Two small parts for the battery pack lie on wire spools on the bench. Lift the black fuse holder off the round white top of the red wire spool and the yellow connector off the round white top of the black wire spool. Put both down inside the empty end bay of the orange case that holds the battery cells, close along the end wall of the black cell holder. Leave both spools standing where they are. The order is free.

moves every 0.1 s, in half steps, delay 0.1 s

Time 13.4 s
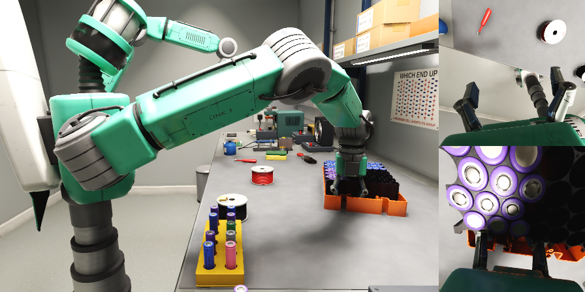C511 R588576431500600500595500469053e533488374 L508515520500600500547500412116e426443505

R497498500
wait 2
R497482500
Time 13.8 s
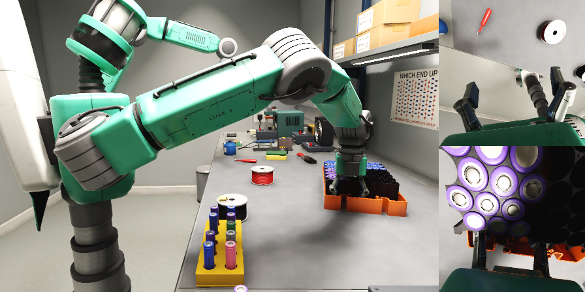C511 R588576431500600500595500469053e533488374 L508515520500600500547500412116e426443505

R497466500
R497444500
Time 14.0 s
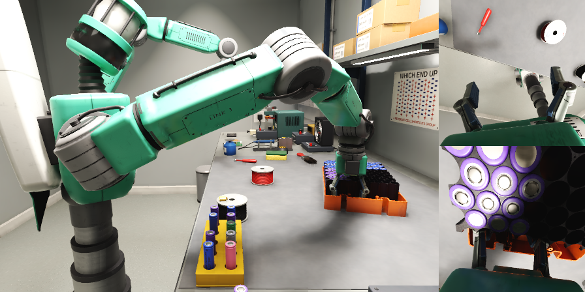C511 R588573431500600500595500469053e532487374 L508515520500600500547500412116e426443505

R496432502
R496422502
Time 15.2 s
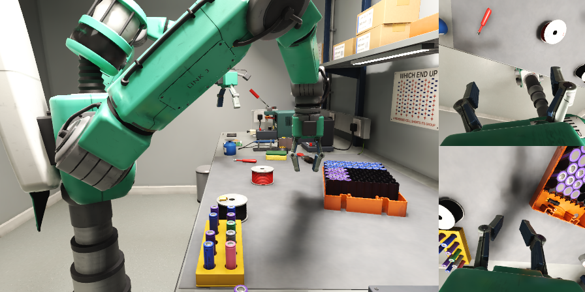C511 R552549425501600500599499487034e516462354 L508514520500600500547500412116e426444505

R392496486501484501500
R392496486500482503500
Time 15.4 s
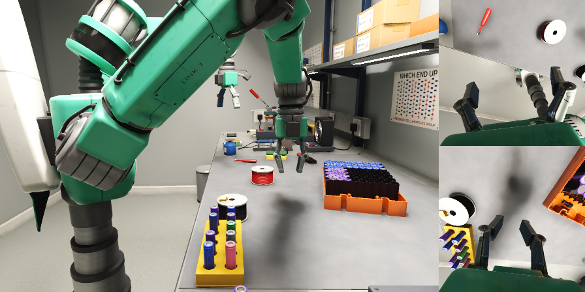C511 R538549423501600501600499494034e513459351 L508515520500600500547500412116e426444505

R393498484499484501500
R393500484499484501500e478482482
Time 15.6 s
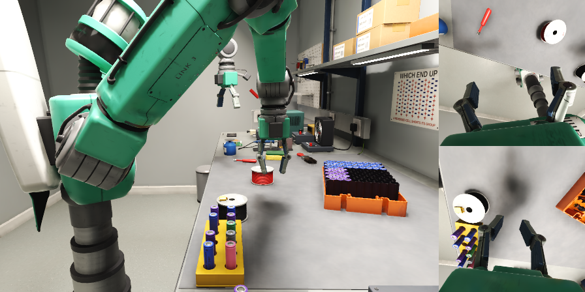C511 R529549422501600500600499498034e509456348 L508515520500600500547500412116e426444505

R394500487500484503500e481486485
R399508487500486503500e483486492
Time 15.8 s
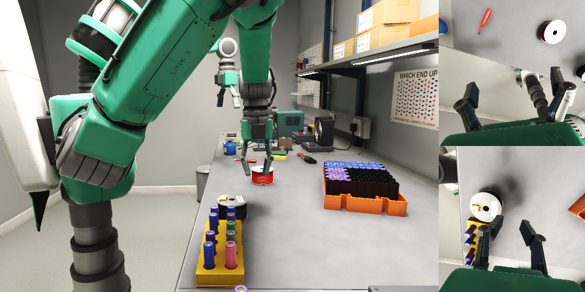C511 R518549420500600500600500504034e506454346 L508514520500600500547500412116e426443505

R408518487500490500500e485486505
R426528491500492500500
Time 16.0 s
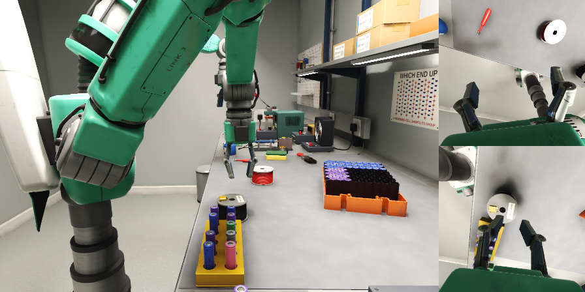C511 R509551419501600500600499508034e504452347 L508515520500600500547500412116e426444505

R448534494499494501500
R472532498500496503500
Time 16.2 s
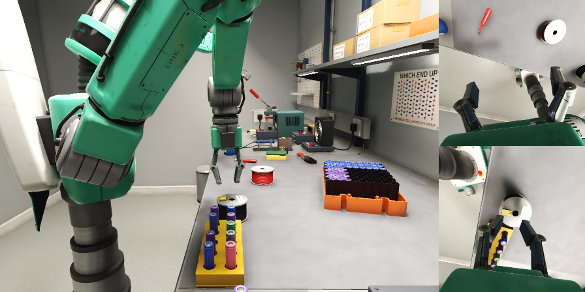C511 R502556418500600500599500511034e504451349 L508515520500600500547500412116e426444505

R487524499
R494512500
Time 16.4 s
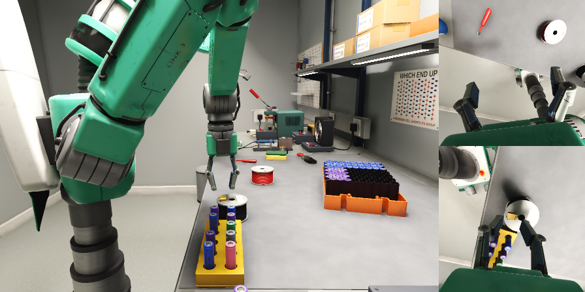C511 R502558418500600501599500511034e504451351 L508515520500600500547500412116e426444505

hold
hold
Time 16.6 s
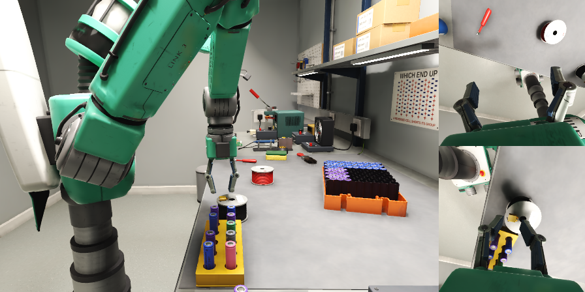C511 R501558418500600501599500511034e504451351 L508515520500600500547500412116e426444505

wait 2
R497498500
R499498501
hold
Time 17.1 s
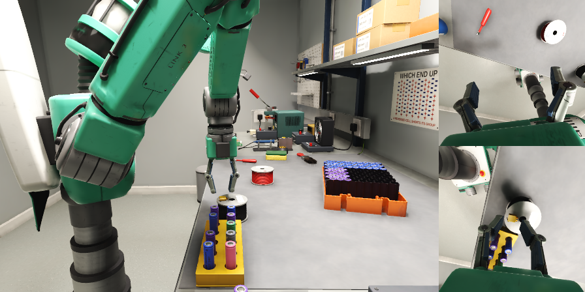C511 R502559418500600501599500512034e505451351 L508515520500600500547500412116e426444505

hold
R497498500
hold
R497498500
R499506501499502499500
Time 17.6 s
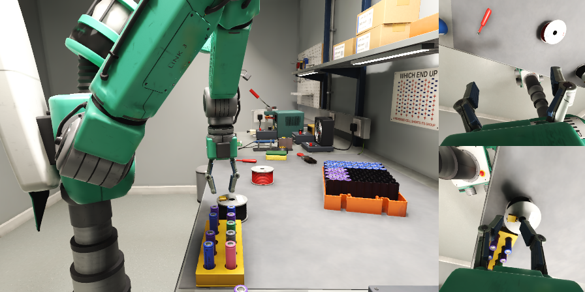C511 R502559418500600501599500512034e505451352 L508515520500600500547500412116e426444505

R499516501499504499500
R499520501
